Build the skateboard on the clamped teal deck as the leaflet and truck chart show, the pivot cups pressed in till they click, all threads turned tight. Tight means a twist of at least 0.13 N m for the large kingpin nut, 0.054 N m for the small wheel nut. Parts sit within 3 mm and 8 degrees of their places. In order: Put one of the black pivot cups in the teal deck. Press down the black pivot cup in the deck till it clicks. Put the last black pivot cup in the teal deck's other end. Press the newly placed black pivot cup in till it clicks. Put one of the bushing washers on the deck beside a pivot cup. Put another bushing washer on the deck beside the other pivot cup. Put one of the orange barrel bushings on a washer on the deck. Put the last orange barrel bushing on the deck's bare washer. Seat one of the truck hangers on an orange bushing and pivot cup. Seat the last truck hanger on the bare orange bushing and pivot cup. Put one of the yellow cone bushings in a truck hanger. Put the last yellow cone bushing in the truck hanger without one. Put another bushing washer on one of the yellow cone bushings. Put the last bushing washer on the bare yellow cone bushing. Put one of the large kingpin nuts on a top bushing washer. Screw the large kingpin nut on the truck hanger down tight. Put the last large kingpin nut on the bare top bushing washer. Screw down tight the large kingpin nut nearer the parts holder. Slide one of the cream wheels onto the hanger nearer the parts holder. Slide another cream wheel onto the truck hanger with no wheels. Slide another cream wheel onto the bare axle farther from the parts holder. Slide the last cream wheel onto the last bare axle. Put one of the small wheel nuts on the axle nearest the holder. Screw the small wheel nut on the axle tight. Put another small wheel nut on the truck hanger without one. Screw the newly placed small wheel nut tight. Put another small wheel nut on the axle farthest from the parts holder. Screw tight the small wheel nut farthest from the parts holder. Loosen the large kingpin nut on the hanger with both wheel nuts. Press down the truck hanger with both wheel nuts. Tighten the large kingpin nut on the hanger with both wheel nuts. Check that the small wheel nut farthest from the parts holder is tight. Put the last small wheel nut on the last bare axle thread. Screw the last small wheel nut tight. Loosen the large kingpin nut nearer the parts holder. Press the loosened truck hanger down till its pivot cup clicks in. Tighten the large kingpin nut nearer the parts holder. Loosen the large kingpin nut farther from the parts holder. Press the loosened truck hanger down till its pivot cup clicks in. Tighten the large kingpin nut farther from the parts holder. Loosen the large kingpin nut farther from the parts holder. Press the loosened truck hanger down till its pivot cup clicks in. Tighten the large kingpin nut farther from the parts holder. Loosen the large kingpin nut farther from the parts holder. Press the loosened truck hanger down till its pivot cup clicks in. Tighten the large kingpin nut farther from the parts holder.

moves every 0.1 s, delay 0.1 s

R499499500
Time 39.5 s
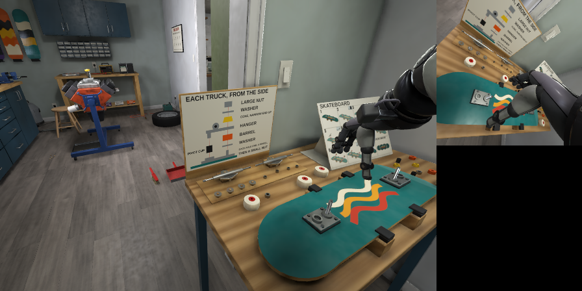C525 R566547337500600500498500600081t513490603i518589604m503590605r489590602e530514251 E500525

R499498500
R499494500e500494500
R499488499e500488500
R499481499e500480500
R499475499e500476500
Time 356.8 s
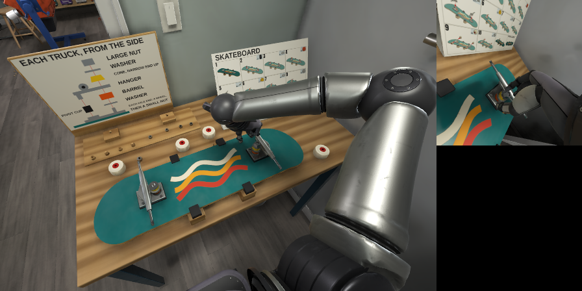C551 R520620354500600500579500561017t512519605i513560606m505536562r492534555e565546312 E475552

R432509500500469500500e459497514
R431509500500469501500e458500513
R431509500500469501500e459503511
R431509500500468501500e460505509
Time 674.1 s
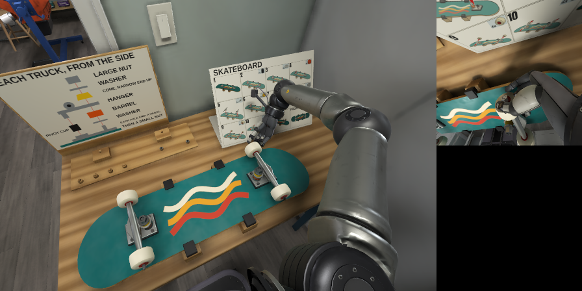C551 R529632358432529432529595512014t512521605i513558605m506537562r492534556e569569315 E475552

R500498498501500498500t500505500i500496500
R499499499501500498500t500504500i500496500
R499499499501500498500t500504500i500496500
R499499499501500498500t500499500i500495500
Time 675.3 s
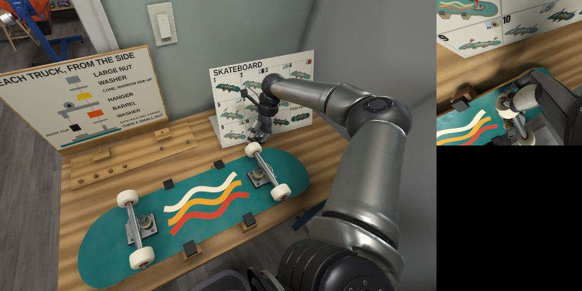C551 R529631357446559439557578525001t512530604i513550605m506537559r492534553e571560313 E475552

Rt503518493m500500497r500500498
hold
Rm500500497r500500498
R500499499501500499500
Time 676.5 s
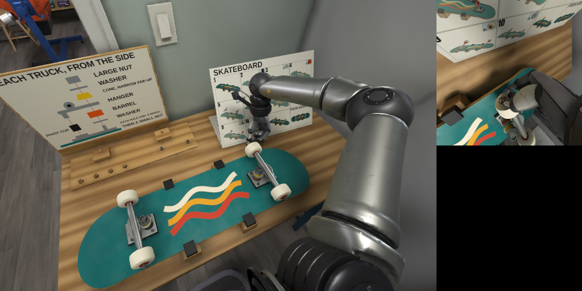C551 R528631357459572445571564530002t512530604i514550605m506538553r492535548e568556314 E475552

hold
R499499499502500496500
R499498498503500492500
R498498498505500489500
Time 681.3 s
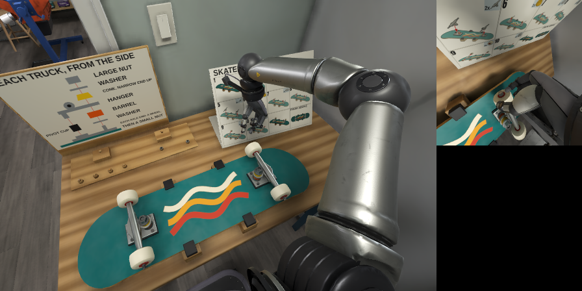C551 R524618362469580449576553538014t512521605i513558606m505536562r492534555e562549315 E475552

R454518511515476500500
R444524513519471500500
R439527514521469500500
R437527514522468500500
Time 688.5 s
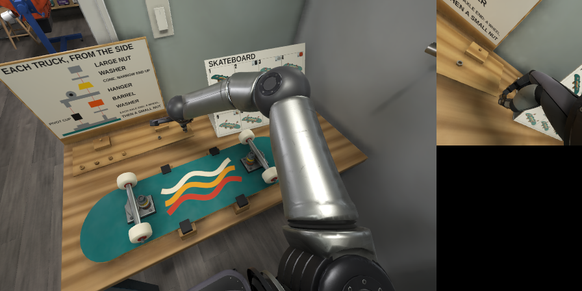C551 R470634378500600500494500600002t512528605i514548606m505538553r492536547e527552323 E475552

B435509499
Rt503513496 B432510499
B432510499
B432510499
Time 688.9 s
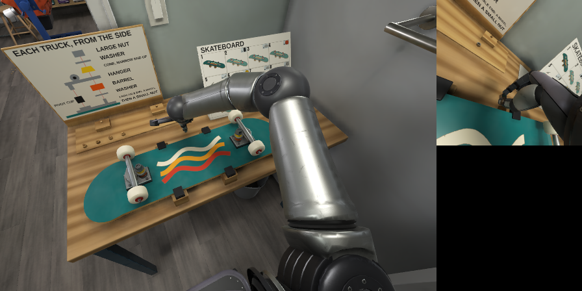C551 R470634378500600500494500600002t512528605i514548606m505538553r492536547e527552324 E475552

B435509499
B439508499
B446508499
B453507499
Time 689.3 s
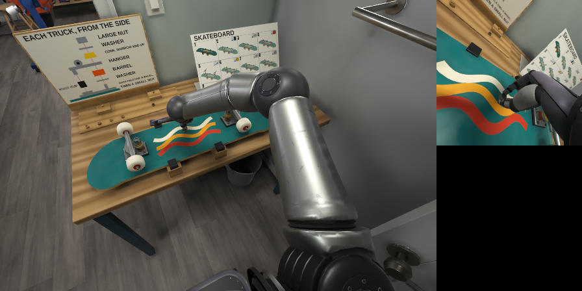C551 R470634379500600500494500600003t513528605i514548606m505538553r492536547e526552324 E475552

B462506499
B472504499
B483502499
B493501500
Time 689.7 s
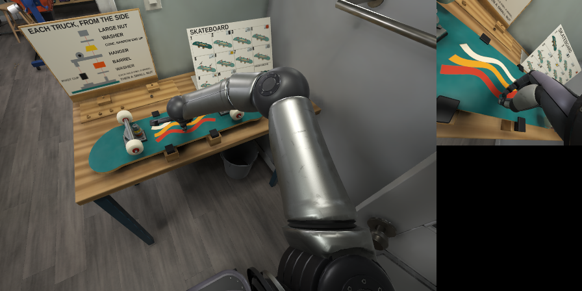C551 R470633379500600500494500600003t513528605i514548606m505538553r492536547e527552323 E475552

hold
hold
hold
hold
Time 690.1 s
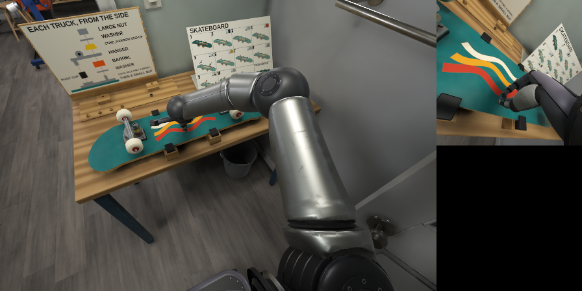C551 R470634378500600500494500600003t513528605i514548606m505538553r492536547e528552320 E475552

R502497498502499500500
R512494500511495498500
R524490501522489496500
R534486500529484495500e532484496
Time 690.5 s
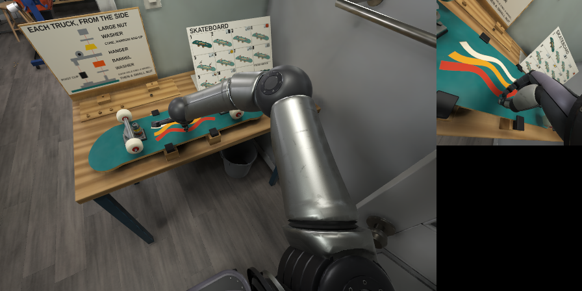C551 R472633379501600506492494599003t513528605i514548606m505538553r492536547e529551320 E475552

R537485499532482494500e539492497
R537485499533482494500
R536485500534481494500
R536485500534481495500
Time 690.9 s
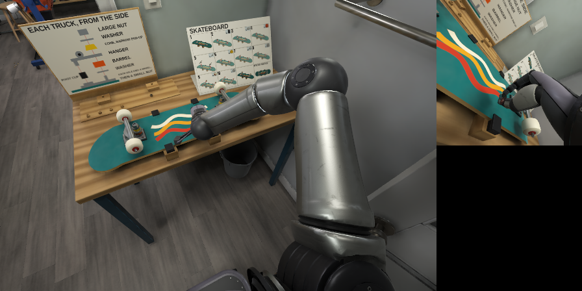C551 R484628381503591542471461587003t513528605i514548606m505538553r492536547e540547319 E475552

R537485501534481495500t502512496i502487495
R538486501534481495500
R539487502535482494500
R539488502535482494500
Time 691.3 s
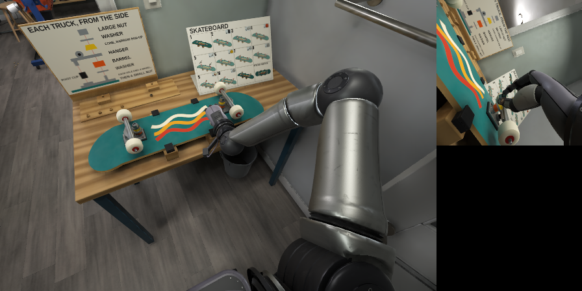C551 R497623383495568573452434558003t513528605i514548606m505538553r492536547e554551318 E475552

R539488503535482494500
R539490503534482494500
R540493504534482493500
R539499504534482493500
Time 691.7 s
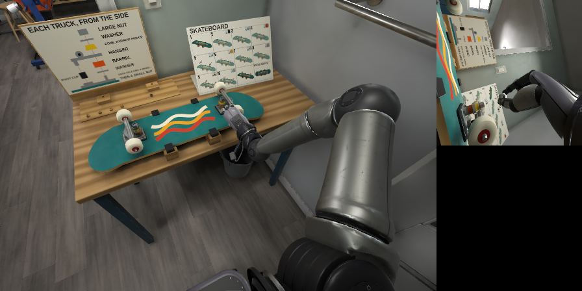C551 R509618385481536591440422518003t513528605i515548606m505538553r492536547e564557316 E475552

R537507504532482494500
R529515502525485495500
R520522501518489497500
R511532500511494498500
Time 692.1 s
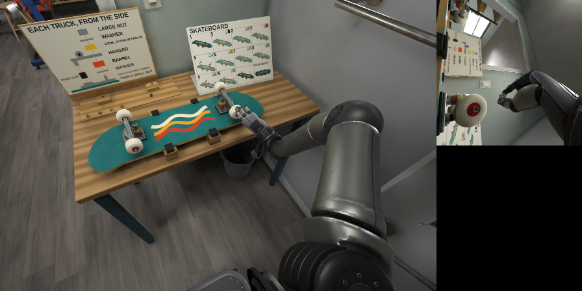C551 R520620386465506593435426480003t513528605i515548606m505538553r492536547e564566317 E475552

R506539500507497499500
R502532499
R500518499
hold
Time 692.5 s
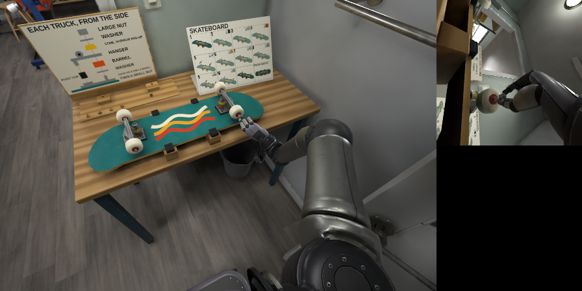C551 R523631386461499592435429471003t513528605i515548606m505538553r492536547e559580319 E475552

hold
hold
R499499502
R498499505
hold
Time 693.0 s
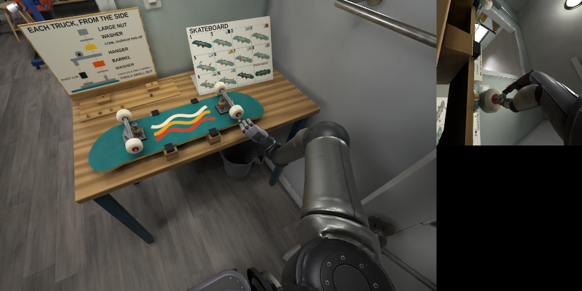C551 R523632387461499592435429472003t513528605i515548606m505538553r492536547e558582319 E475552

R498499502
hold
hold
R499498501t502514496i501485494
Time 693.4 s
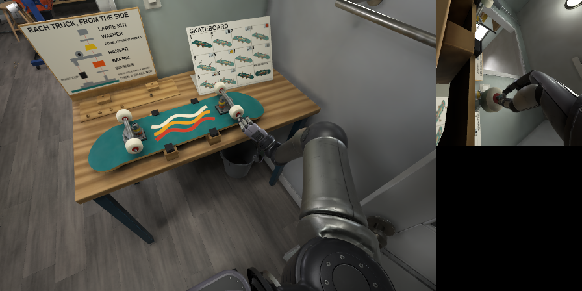C551 R522632388461499592435429472003t513528605i515548606m505538553r492536547e558582319 E475552

R498498502t503515495i502484493
R497498504
R496499505
R497499504t502516495
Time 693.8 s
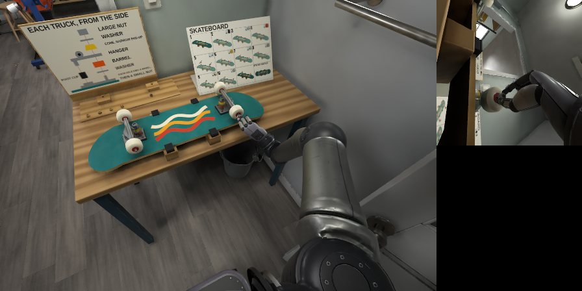C551 R522631389461499592435429472003t514528605i516547605m505538553r492536547e557583320 E475552

hold
hold
hold
hold
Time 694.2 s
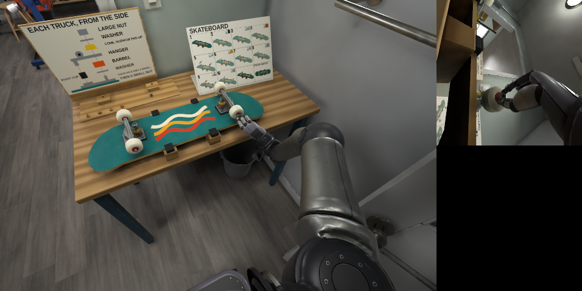C551 R521631390461499592435429472003t513527605i517547605m505538553r492536547e557583320 E475552

hold
R498500500
Rt504516495
hold
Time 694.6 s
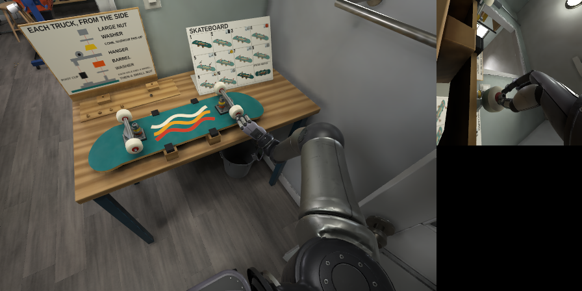C551 R521631390461499592435429472003t513527605i517547605m505538553r492536547e556583320 E475552

hold
R498499500493500518500
R498499499485499536500t505515495i499486494
R499499499479499550500i499487494
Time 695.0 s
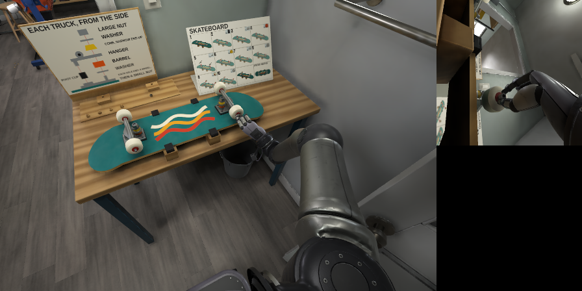C551 R521631390461499592442423474003t513527605i517547605m505538553r492536547e556584320 E475552

R499499499478499555500i499488495e500523494
R499499500477500556500
R499500500477500557500t504515496i501488496
R499500500477500557500
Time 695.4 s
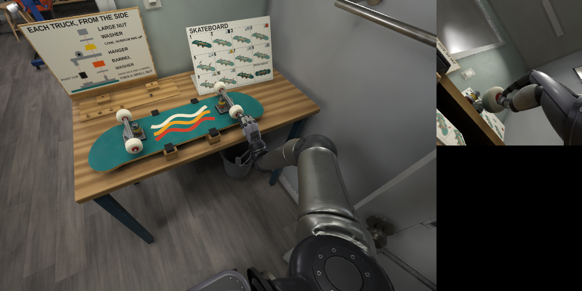C551 R521631390461499592498400498003t514527605i514547605m505537553r492536547e556591318 E475552

R499499499477500557500
R499499500477500557500t502513496i502488495
R498499500477500557500
R498499500477499557500
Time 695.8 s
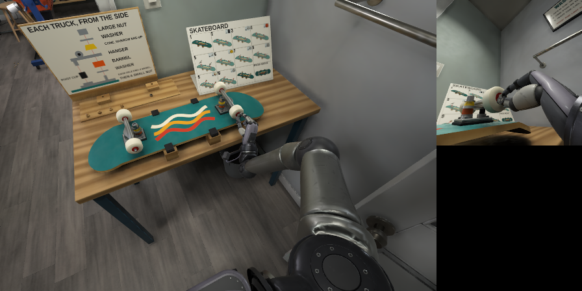C551 R522632390462500593558422524003t515528605i514548606m505537552r492536547e558592317 E475552

R498499499477499557500e521492493
R498499499477499556500
R498499499477500556500
R498499500477500556500
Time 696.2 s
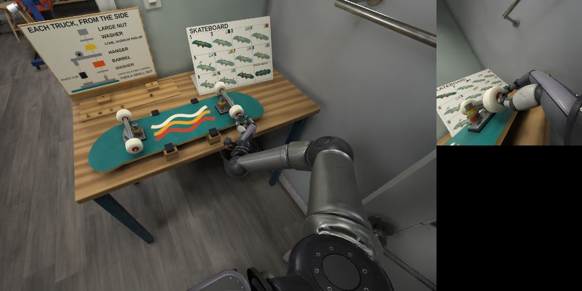C551 R522632390462500592591481538002t514528605i514549605m505537552r492536547e563590316 E475552

R498498500476500556500
R498498499477499556500t501512496i502487495
R498498499478499553500
R498498499484499538500
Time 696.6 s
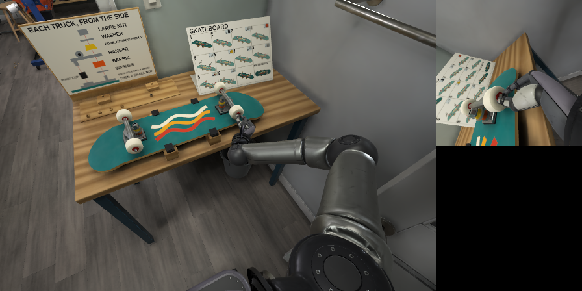C551 R522632390461501592581549534002t514528605i514549605m505537552r492536547e572585312 E475552

hold
R498498499497500507500
hold
hold
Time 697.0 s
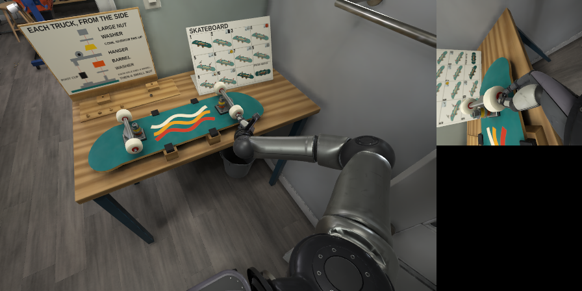C551 R521632390461501592565571527002t514529605i514549605m505537552r492536547e577583309 E475552

hold
R499499500501500498500t500505499i501493498
R499499501503500497500t500499500i500499500
R499499501504500493500t500498500i500501500
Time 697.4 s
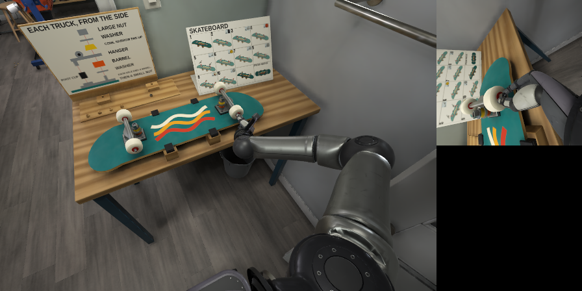C551 R521632390461501592566570527003t514528605i513550606m505537552r492536547e576583309 E475552

R499499501507500487500t501497500i500503500
R500500501512500472500t501496500i500503500e487510507
R500500500518500457500t500493500i500507500m500500502r500499502
R500500499522500446500i499506499m500499506r500499504
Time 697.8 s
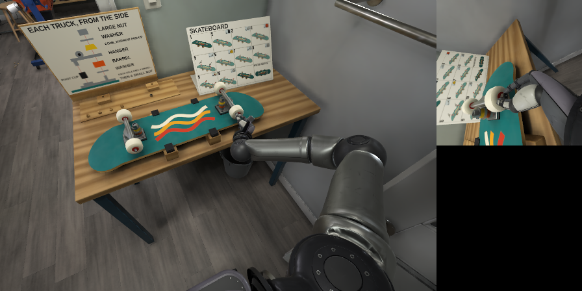C551 R521632391461499592578553534008t514525605i513553606m505537553r492536547e574584311 E475552

R500499499524501442500t498496499m500499504r500498505
R499498499525501441500m500498504r500499505
R499498499526501441500m500499503r500499504
R499499499526500441500m500499503r500500503e478514506
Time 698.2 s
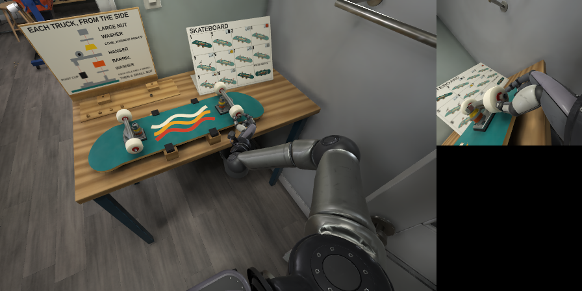C551 R522632391461500592591484539015t513520604i513558605m505536558r492534553e566588315 E475552

R499499499525500441500m500500502r500500502
R499499498525500441500m500500502
R499498498525500441500
R499498499525500441500
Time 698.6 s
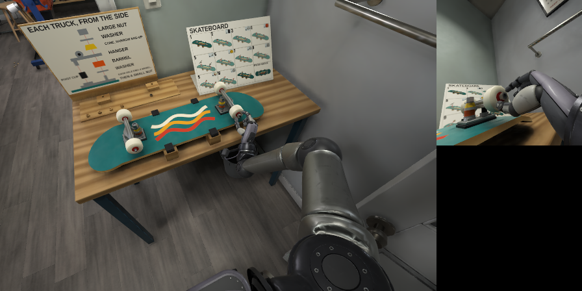C551 R522632391461500592557422524015t512520604i512559605m505535560r492534555e559592317 E475552

R499499499525500441500m500501501
R499499499525500441500e498496502
R499498499525500441500m500501501
R500499499525501441500m500501501
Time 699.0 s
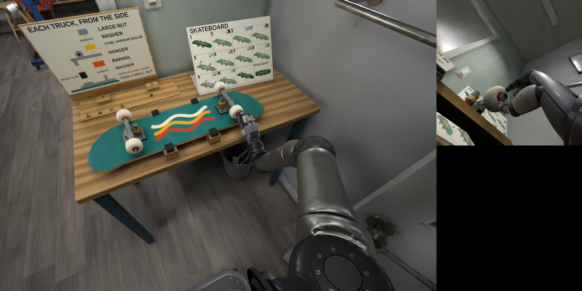C551 R521632391460500592493400497015t512520604i512559605m505536561r492534555e556592318 E475552

R500499499524500444500
R500499499517500460500
R500499499
R500499499503500493500
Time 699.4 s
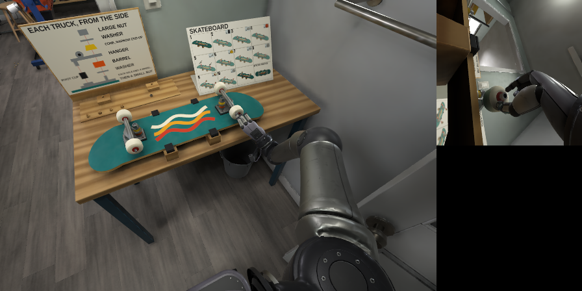C551 R521632391460499592441424474015t512520604i512559605m505536562r492534555e557586319 E475552

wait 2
R499499499500500500500
Rt500504500i500496500
R499499498500500501500
hold
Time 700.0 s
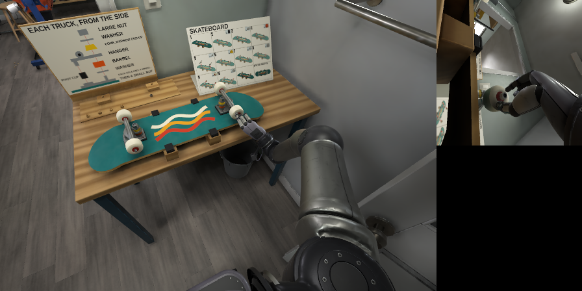C551 R521632391461499592438426473015t512520604i512558605m505536562r492534555e557585319 E475552

R499499498499500502500t500503500i500496500
R499499499499500502500t500503500i500496500
R499499499499500502500
R500499499496500510500t500503500i501496500
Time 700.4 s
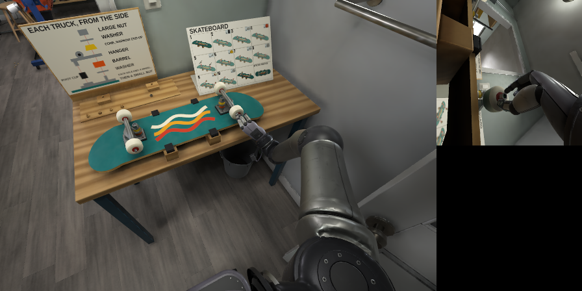C551 R521632391460499592440425474008t513525604i513554605m505536562r492534555e557585319 E475552

R500499499490500524500t500503500i501496500
R500499500484500539500i500496500
R500499500480500549500t501500500i499500500
R500499500478500553500t501504499i500496499m500500499
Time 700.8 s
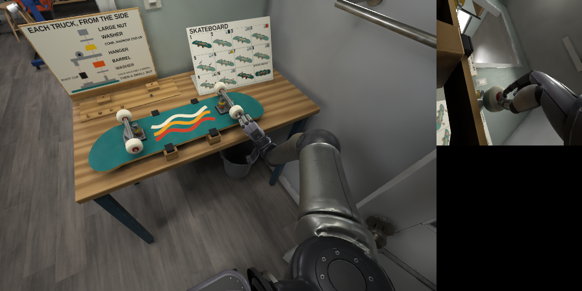C551 R521632391461500592458411482004t512527604i513550605m505537562r492534555e556588319 E475552

R500499499477500555500t501509497i501492497m500500497r500500497e503512496
R500499499477500555500t502511497i502490496
R500500499478500555500m500500497
R500499499478500555500t502511497i502490497m500500497r500500498
